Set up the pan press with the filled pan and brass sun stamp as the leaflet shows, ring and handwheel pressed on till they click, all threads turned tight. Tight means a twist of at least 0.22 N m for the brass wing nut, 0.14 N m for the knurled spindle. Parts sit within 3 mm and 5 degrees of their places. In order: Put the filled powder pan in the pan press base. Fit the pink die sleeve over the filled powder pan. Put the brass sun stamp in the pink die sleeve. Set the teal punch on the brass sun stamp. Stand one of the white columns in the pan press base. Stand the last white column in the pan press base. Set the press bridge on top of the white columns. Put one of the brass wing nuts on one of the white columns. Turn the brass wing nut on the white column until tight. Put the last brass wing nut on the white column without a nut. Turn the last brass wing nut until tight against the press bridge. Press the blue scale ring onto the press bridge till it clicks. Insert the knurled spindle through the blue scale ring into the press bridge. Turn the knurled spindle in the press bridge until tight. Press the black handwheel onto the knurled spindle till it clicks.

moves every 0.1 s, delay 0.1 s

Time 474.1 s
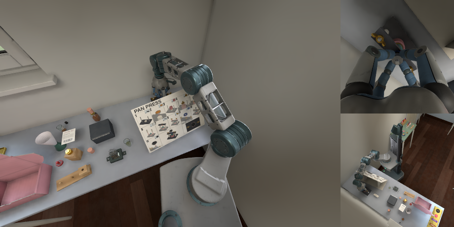C554 R485656407500600500403500475021t500480657i521500657m500520657r481500657e526576348 E494554

R500499499500553501500e501501501
R500498499500553500500
R499499499499553500500
R499499499499553500500
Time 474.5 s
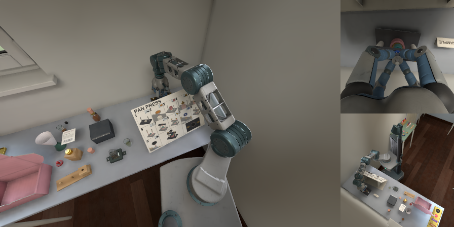C554 R485656407500600500413500550021t500480657i521500657m500519657r481500657e526576349 E494554

R499498499500553500500
R499498499500553500500e500498499
R499498499500553500500
R499498500500553500500
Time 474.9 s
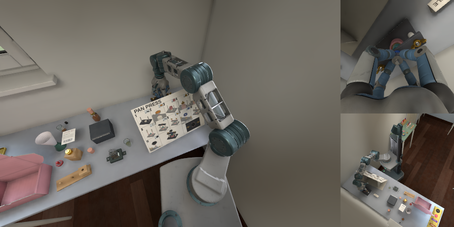C554 R485656407500600500473500596021t500480657i521500657m500520657r481500657e525575349 E494554

R499498500500554500500
R499498500500554501500e502499500
R499498500501553501500
R499498500501553500500
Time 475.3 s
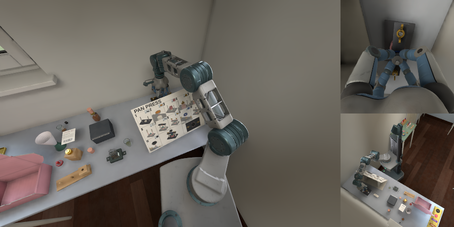C554 R486656407500600500548500588021t500480657i521500657m500519657r481500657e525574349 E494554

R498498500500553500500
R498498500500553500500
R499498500500549501500e501500501
R499498501500532501500
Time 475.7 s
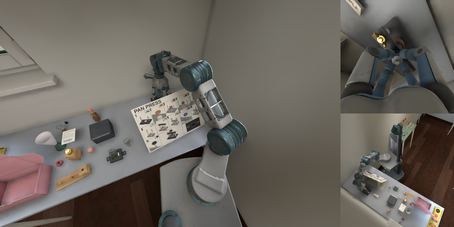C554 R485656406500600500595500530021t500480657i521500657m500520657r481500657e525573349 E494554

hold
hold
hold
Rt500507497i488500495m500488495r511500495
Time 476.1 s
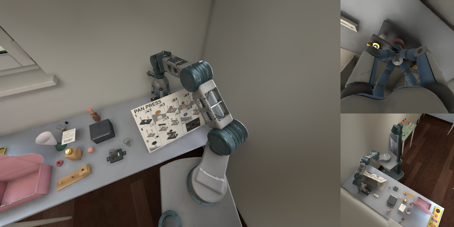C554 R485656407500600500599500512021t500480657i521500657m500520657r481500657e525573349 E494554

R499498501501501500500t500501500i499500500m500501500r499500500
Rt500498500i502500500m500502500r498500500
Rt500496500i504500500m500504500r496500500
Rt500494499i506500499m500505499r495500499
Rt500495500i504500500m500505499r495500500
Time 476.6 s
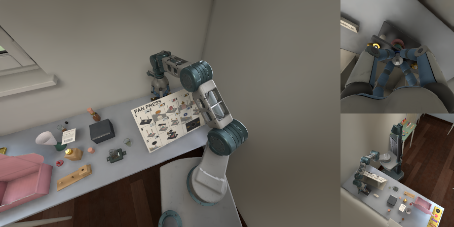C554 R485656407500600501599500511028t500477657i524500658m500524658r477500657e525573349 E494554

Rm500503499r497500500
Rm500501500
hold
hold
R500491499
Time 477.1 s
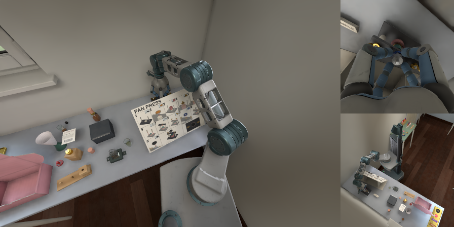C554 R485656407500600501599500511036t500473657i527500657m500528657r473500657e525573349 E494554

R502482500
R510474503500501500500
R521472508499503500500
R536480513499506500500
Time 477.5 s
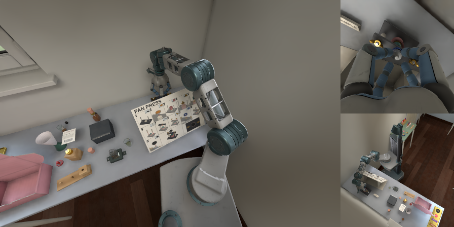C554 R489646408500600500600500509036t500473657i527500657m500528657r473500657e528570348 E494554

R546491516500508500500
R551499517500509500500
R551500518500509500500
R551501518500509500500e526505506
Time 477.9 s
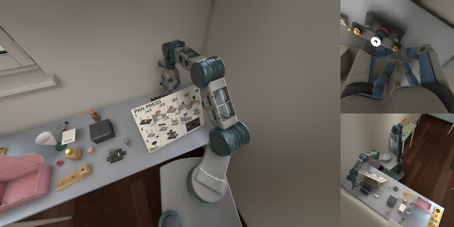C554 R507644414499600500600501498036t500473657i527500657m500527657r473500657e538568349 E494554

R552501518500508500500
R552500517500508500500
R551501516500509499500
R551505511500510499500
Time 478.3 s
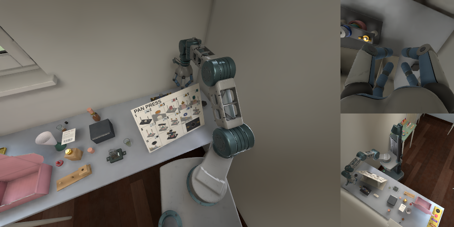C554 R529644421499600500599501486036t500473657i527500657m500527657r473500657e549570352 E494554

R552509504500510500500
R551514493500510500500e529499491
R547518483500510500500e529496484
R540521474500509500500e527493479
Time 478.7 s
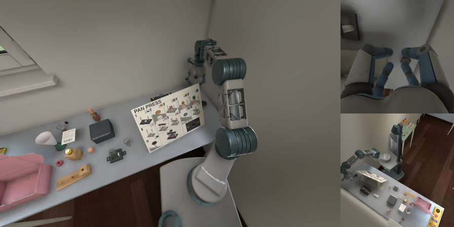C554 R553650419499600500595500470036t500473657i527500657m500527657r473500657e560570349 E494554

R535524471500508500500
R529528473500507500500
R523530478500506500500
R513527487
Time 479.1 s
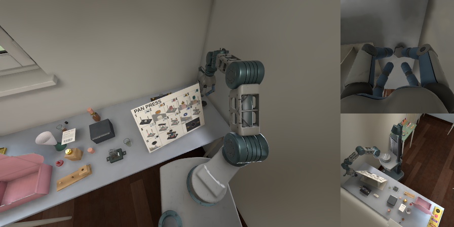C554 R564660409499600500592501461036t500473657i527500657m500527657r473500657e568568342 E494554

R505520495
R500511500
hold
hold
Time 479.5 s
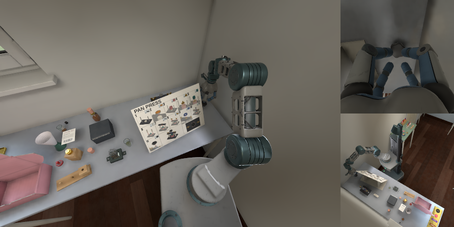C554 R566667407499600500591501459036t500473657i527500657m500528657r473500657e569569342 E494554

hold
R500508499t500488500i513500500m500512500r488500500
R501516499500501499500
R501523499r490500500
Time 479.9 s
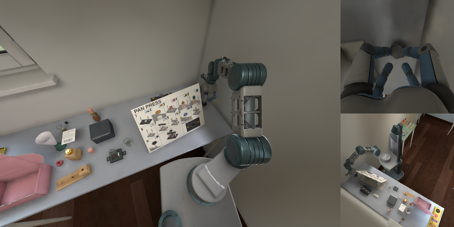C554 R567671407500600500591500458056t500463657i537500658m500537658r463500657e569570344 E494554

R501524500
R501521499t500499500
R500514500
R500507500
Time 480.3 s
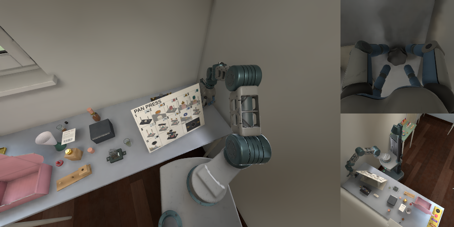C554 R567679406500600500591500458059t500461657i540500658m500539658r461500657e568574346 E494554

hold
hold
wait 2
Rt500505500i495500500m500495500r505500500
hold
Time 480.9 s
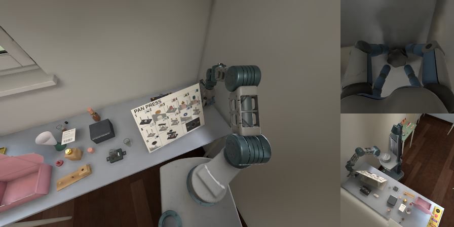C554 R567679406500600500591500458059t500461657i540500658m500539658r461500657e569574346 E494554

Rt500505500i495500500m500495500r505500500
Rt500505500i495500500m500495500r505500500
Rt500505500i495500500m500495500r505500500
Rt500499500i498500500m500499500r505500500
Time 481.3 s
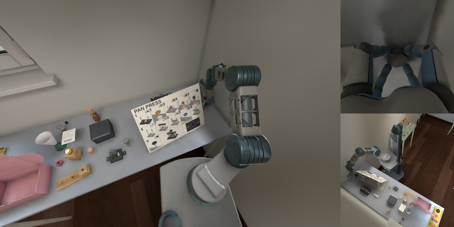C554 R567679407500600500591500458047t500467658i534500658m500534658r467500658e569574346 E494554

Rt500503499i494500498m500494498r505500498
Rt500510496i485500494m500485494r514500494
Rt500515494i477500490m500477490r521500490
Rt500515494i477500490m500477490r522500490
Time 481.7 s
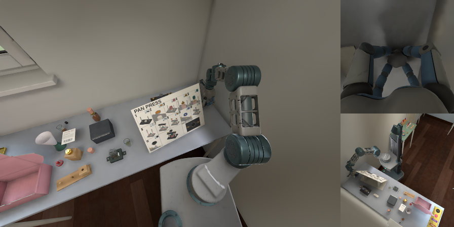C554 R567679406500600500591500458044t500469657i532500657m500532657r469500657e569574346 E494554

hold
hold
R499490501
R496480504
R486472513e493496499
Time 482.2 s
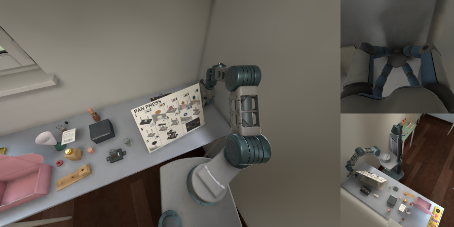C554 R567677407500600500591500458044t500469657i532500657m500532657r469500657e568572346 E494554

R476469522
R466470529
R461473531
R456475525
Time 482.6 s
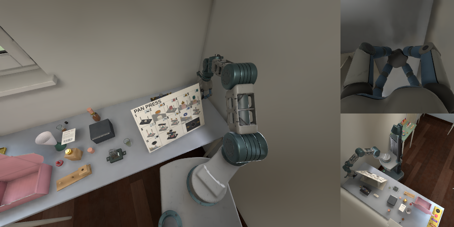C554 R556664417500600500591500458044t500469657i532500657m500532657r469500657e560573351 E494554

R452475516
R449475504
R448477495
R448480488e476492492
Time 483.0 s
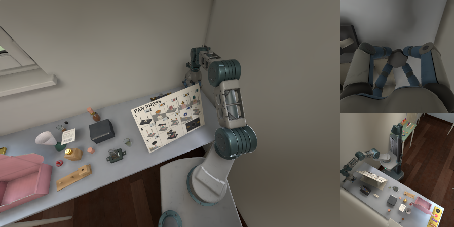C554 R536654422500600500591500458044t500469657i532500657m500532657r469500657e549571353 E494554

R448481484e478494490
R448481482
R448481482
R448482482
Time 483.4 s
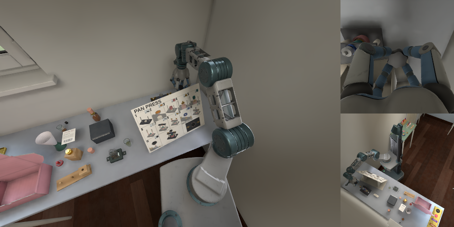C554 R514646416500600500591500458044t500469657i532500657m500532657r469500657e538568349 E494554

R449483482
R450488483
R454495484
R468505489
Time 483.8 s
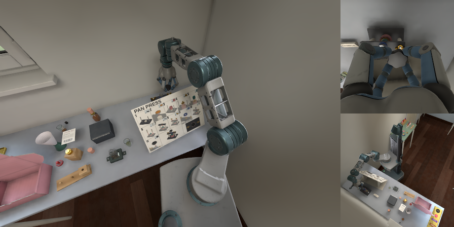C554 R492640409500600500591500458044t500469657i532500657m500532657r469500657e527567347 E494554

R484512494
R495510498
hold
R500500500
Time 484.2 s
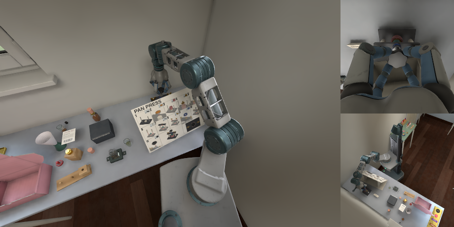C554 R485643407500600500591500458044t500469657i532500657m500532657r469500657e525568347 E494554

hold
hold
hold
R500505500t500517493i473500487m501473487r526500487
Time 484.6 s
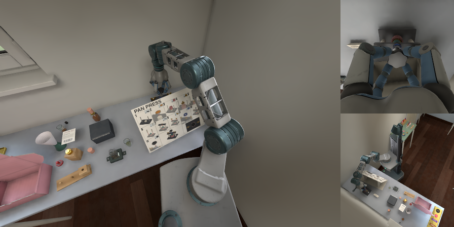C554 R486643407500600500591500458044t500469657i532500657m500532657r469500657e525567347 E494554

R500509500t500526487i460500476m501460476r539500477
R499510500t500529485i457500473m501457473r542500473
R500509500r542500473
R500509500i457500473m501457473e501505501
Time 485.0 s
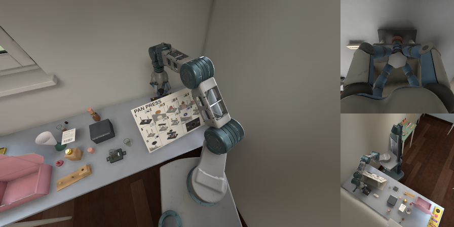C554 R485647407500600500591500458042t500470656i531500657m500531657r470500657e524569348 E494554

R500509500i457500472m501457472r542500473e502506500
R500510500
R500511500
R500514500
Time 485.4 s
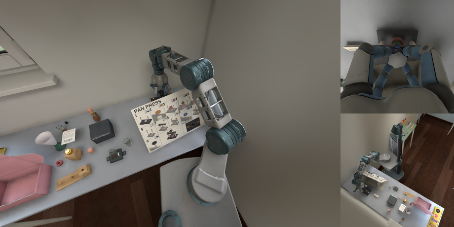C554 R485649407500600500591500458042t500470656i531500657m500531657r470500656e525570349 E494554

R500517500
R500517500
R500517500499500500500
hold
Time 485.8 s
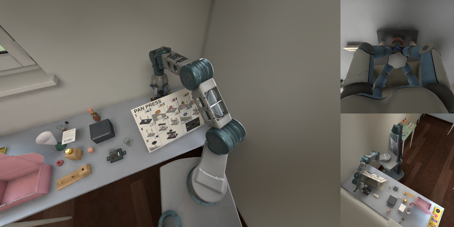C554 R485650408500600501591501458042t500470656i531500656m500531656r470500656e524570349 E494554

hold
R500512500t500527486i460500476m500460476r540500476
R500507500t500521490i467500483m500467483r532500483
R500503500t500516494i475500489m500475489r524500489
